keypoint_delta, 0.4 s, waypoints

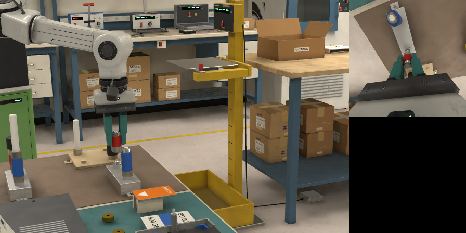R -152 384 1294, 0 100 0, -97 0 -25, 24. Base. Camera 1345, 0 25 97, 100 2 0

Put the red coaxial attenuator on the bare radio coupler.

R500525500478499494523499506 B500500500
